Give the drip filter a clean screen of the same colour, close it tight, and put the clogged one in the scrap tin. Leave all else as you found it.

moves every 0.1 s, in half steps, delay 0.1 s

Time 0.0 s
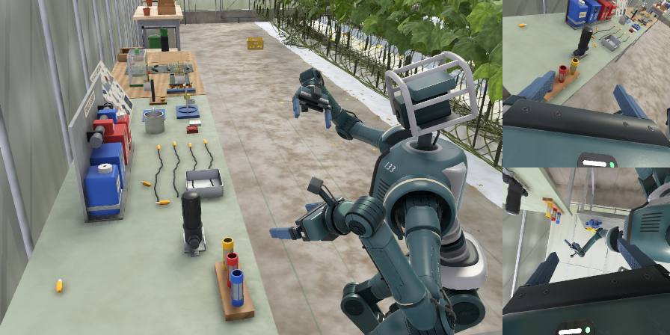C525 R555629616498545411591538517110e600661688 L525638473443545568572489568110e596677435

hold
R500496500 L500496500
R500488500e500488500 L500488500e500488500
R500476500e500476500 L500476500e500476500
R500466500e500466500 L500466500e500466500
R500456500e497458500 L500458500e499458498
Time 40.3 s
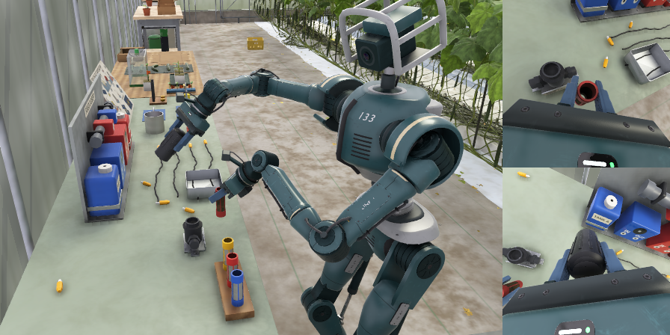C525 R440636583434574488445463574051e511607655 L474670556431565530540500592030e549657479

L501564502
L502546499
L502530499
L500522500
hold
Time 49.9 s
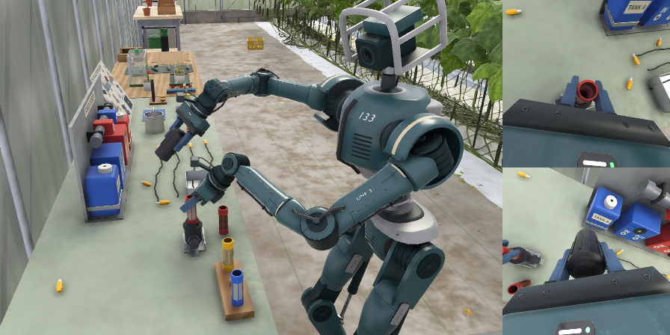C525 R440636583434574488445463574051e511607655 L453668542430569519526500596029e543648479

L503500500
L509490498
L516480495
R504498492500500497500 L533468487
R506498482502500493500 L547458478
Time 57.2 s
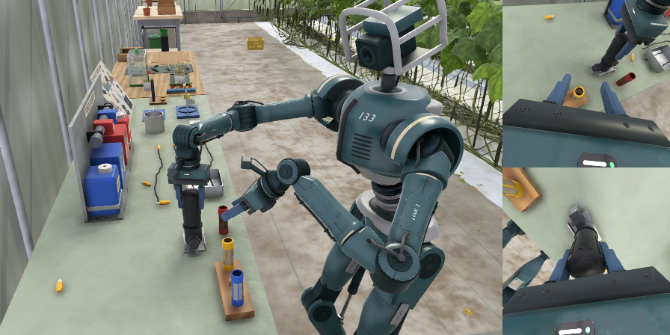C525 R459668539500600499401500514051e495622604 L488650504429564529538499592056e574646438

R500500500500500500500
hold
hold
hold
R500502500502496499511
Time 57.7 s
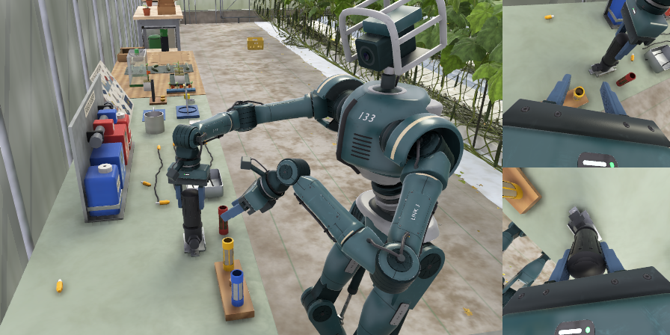C525 R459668539500600499401500515051e495622605 L488650504429564530538499592056e574646438

R500506500502488499500
R500504500502468499500
R500500500502446499500
R500498500500424500500
R500500500499408498500
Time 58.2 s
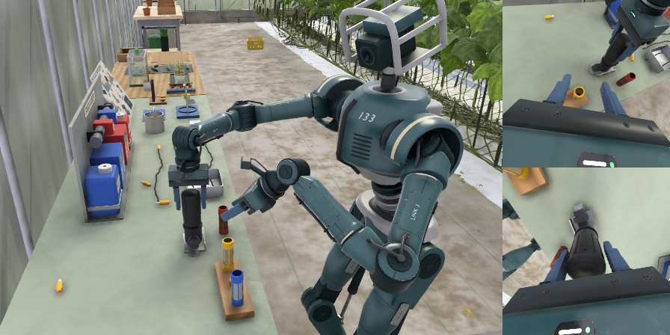C525 R459668539500600501401500484062e495621604 L488650504429564530538499592056e574646438

R498500501499402498500
R498500501499398498500
R500500500500398500500
R500500500500398500500
R500498500500398497500
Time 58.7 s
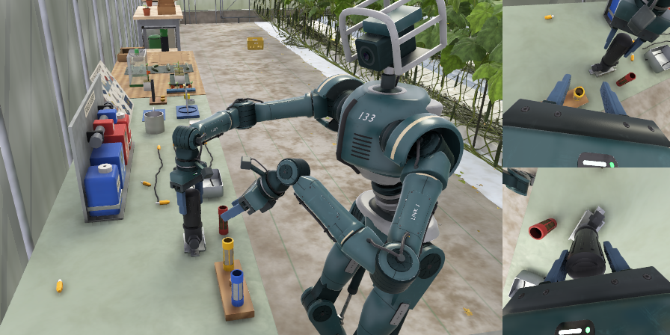C525 R459668539499600500455500411062e495620605 L488650504429564530538499592056e574646438

R500498500500398497500
R502500499500398500500
R500500500500398500500
R500500500499398498500
R500500500499400498500
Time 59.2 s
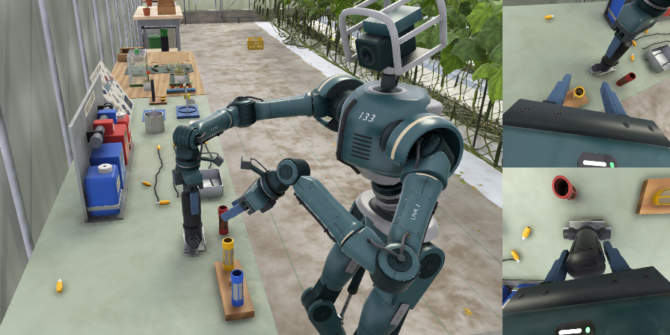C525 R459668539499600500548501412062e495618605 L488650504429564530538499592056e574646438

R500500500499398498500
R500498500499398498500
R500498500500398500500
R500500500500398500500
R500500500500398497500
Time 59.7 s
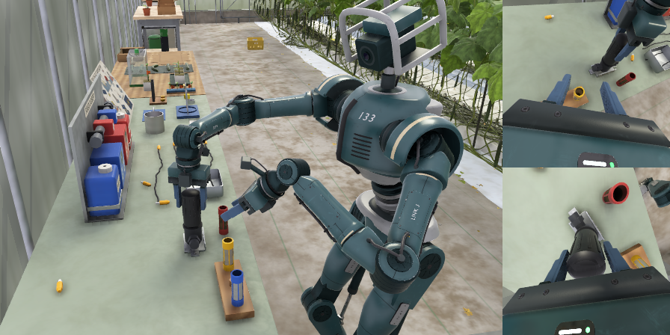C525 R459668539499600500599501489062e495617605 L488650504429564530538499592056e574646438

R500500500500400497500
R499500498499398498500
R500500500499398498500
R500500500500400500500
R500500500500400500500
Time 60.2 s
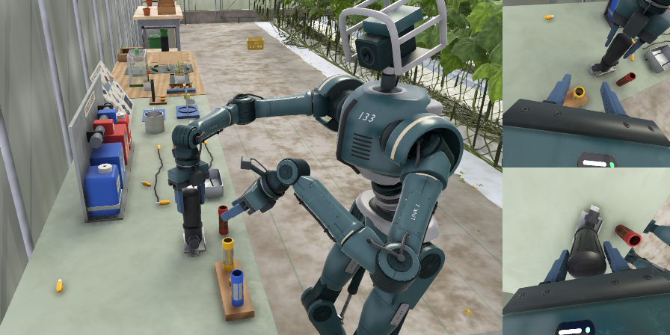C525 R459668539500600500566500575062e495616605 L488650504429564530538499592056e574646438

R500498500499398498500
R500498500499400498500
R500500500500416500500
R500500500502434499480
R500500500502458499500
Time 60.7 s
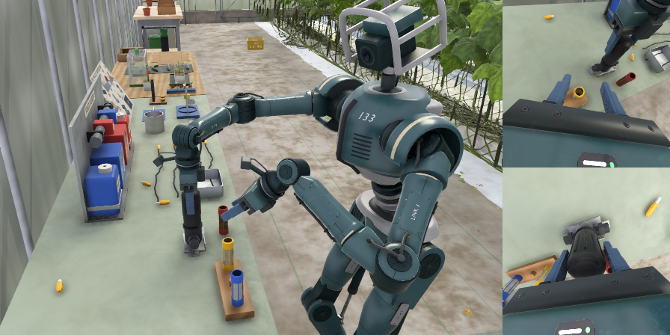C525 R459668539500600500485500599062e495615605 L488650504429564530538499592056e574646438

R500500500500482500500
R500500500500498500500
R500500500500510500500
R500500500500532500500
R500500500501554502500
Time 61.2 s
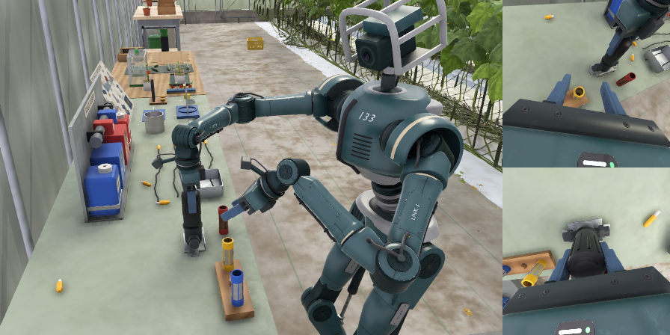C525 R459668539501600500477501597051e495615605 L488650504429564530538499592056e574646438

R500500500501578502500
R500500500501594502500
R500500500501602502500
R500500500501602502500
R500500500502602503500
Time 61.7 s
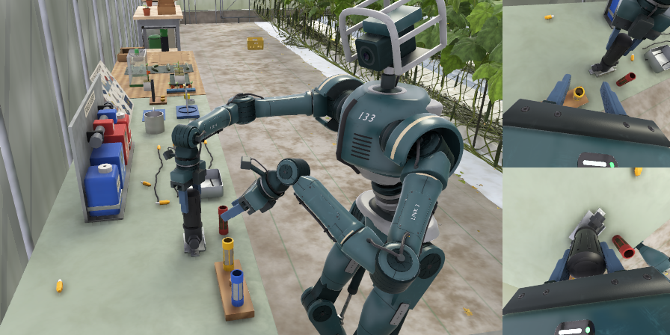C525 R459668539501600499555501583051e495615606 L488650504429564530538499592056e574646438

R499500498502604503500
R499500498501602502500
R499500498501602502500
R499500498504604502500
R499500498504602502500
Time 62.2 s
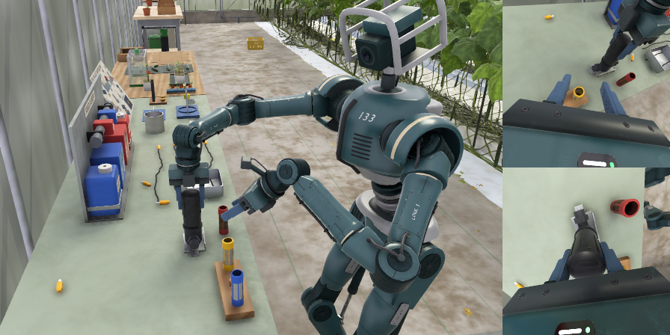C525 R459668539500600498600500502051e495616606 L488650504429564529538499592056e574646438

R499500498501604502500
R499500498501604502500
R499500498504604502500
R499500498504602502500
R497500500504602502500
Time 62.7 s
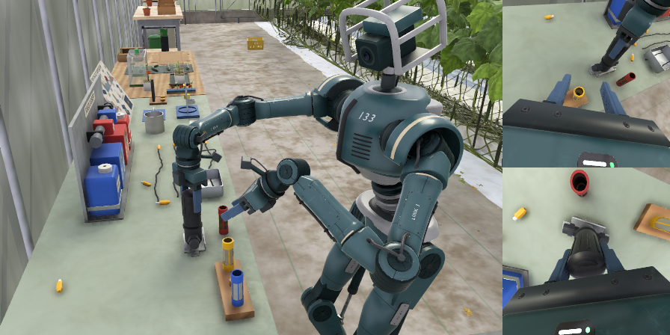C525 R459668539500600499557499418051e495617606 L488650504429564529538500592056e574646438

R497500500504604502500
R497500500504604502500
R497500500504602502500
R497500500504604502500
R498500501506604501500
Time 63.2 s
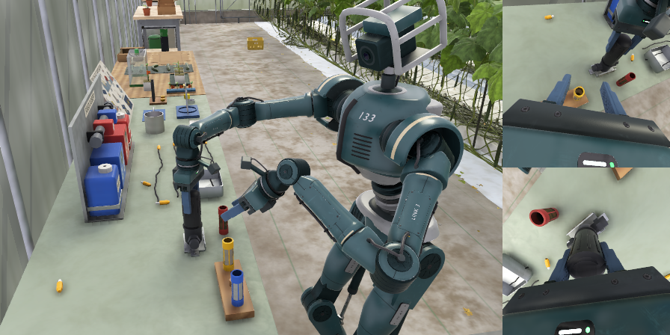C525 R459668539500600499465499406051e495619605 L488650504429564529538499592056e574646438

R498500501506602501500
R498500501504602499500
R498500501504604499500
R498500501504602499500
R498500501504586499500
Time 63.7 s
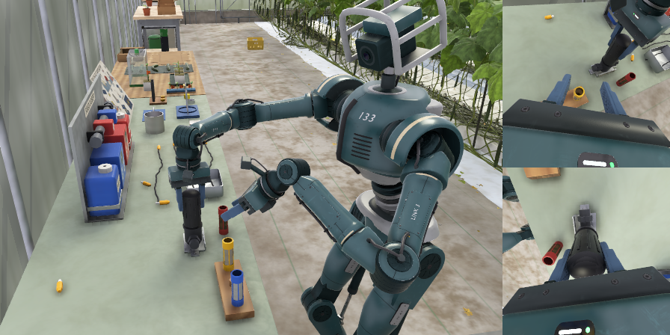C525 R459668539500600499403499476051e495620605 L488650504429564530538499592056e574646438

R500500500504566499500
R501500502503538498500
hold
hold
R500500500502496499511
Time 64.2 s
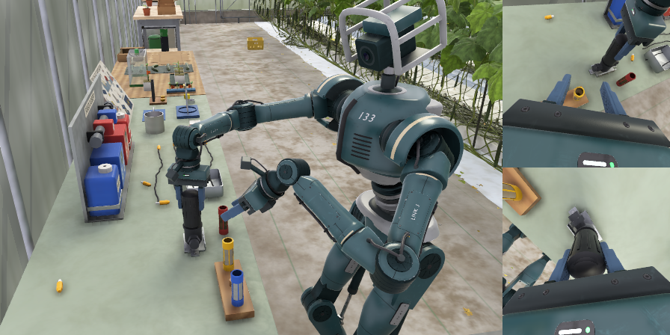C525 R459668539500600499401500517051e495621605 L488650504429564530538499592056e574646438

R500500500502488499500
R500500500502468499500
R501500502502446499500
R500500500502424499500
R500500500502406499500
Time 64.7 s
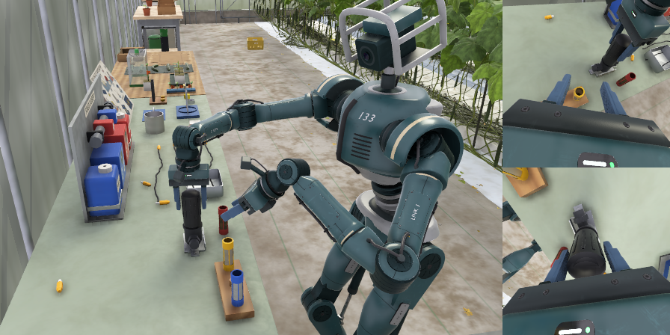C525 R459668539500600500401500486062e495620604 L488650504429564530538499592056e574646438

R500500500499400498500
R500500500499398498500
R498500501499398498500
R500500500500398500500
R500500500500398500500
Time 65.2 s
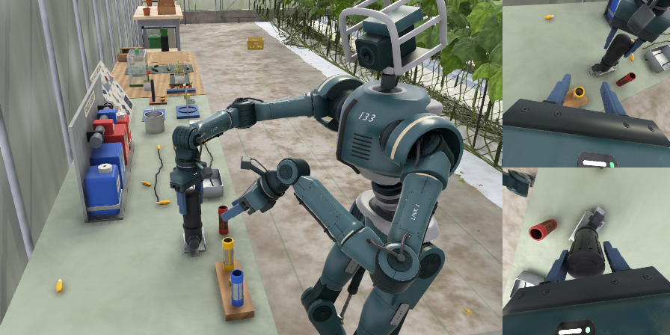C525 R459668539500600500454500411062e495619605 L488650504429564530538499592056e574646438

R500500500499398498500
R500500500500398497500
R500500500500398500500
R500500500500398500500
R500500500499398498500
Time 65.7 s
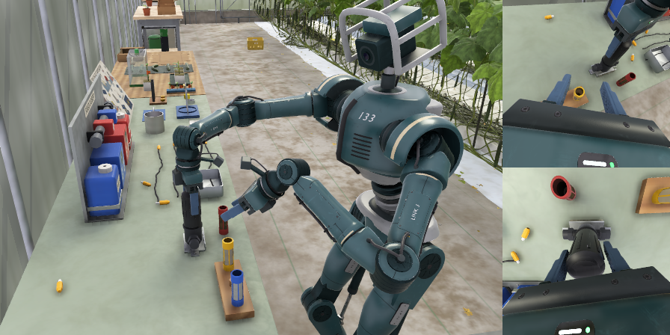C525 R459669539499600500547500412062e495618605 L488650504429564530538499592056e574646438

R499500498499398498500
R500500500500398500500
R500498500500398500500
R500500500500398497500
R500500500500398497500
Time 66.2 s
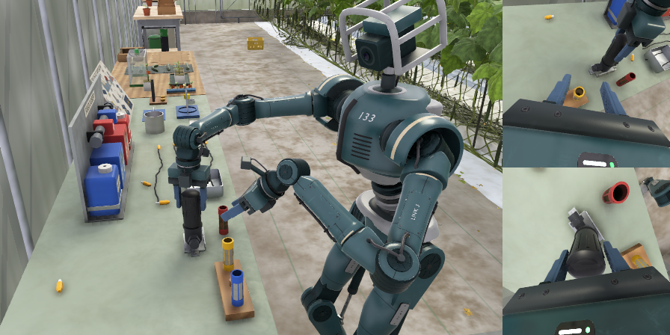C525 R459668539499600500599501489062e495616605 L488650504429564530538499592056e574646438

R500500500499398498500
R500500500499398498500
R500500500500398500500
R500500500500398500500
R500500500499398498500
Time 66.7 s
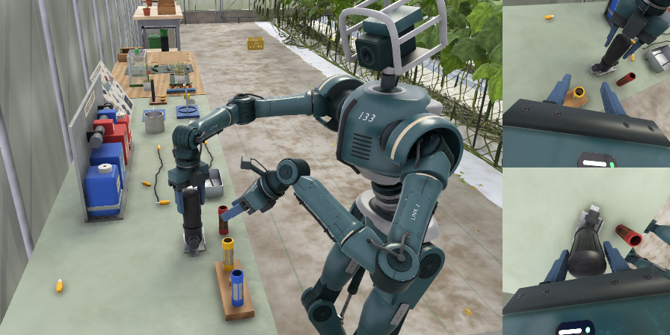C525 R459668539500600499566501575062e495615605 L488650504429564530538499592056e574646438

R500500500500400497500
R500500500500402500500
R500500500500414500500
R500500500500434500480
R500500500500460500500
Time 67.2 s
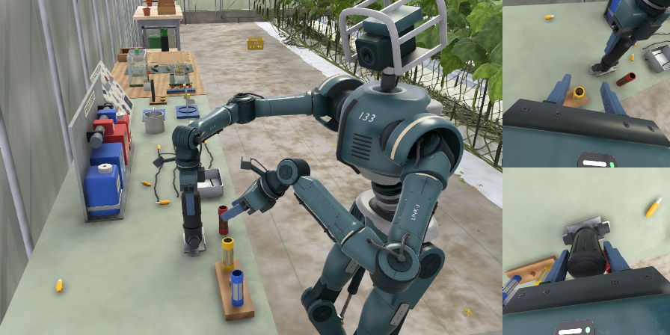C525 R459669539500600500484500599062e495615605 L488650504429564530538499592056e574646438

R500500500500482500500
R500500500500496500500
R500500500500510500500
R500500500500532500500
R500500500500554500500
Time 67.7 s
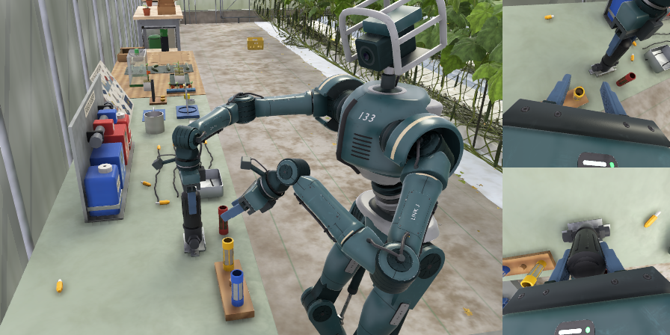C525 R459669539500600500477500597051e495615605 L488650504429564530538499592056e574646438

R500500500500578500500
R500500500500594500500
R500500500501602502500
R499500498501604502500
R499500498501602502500
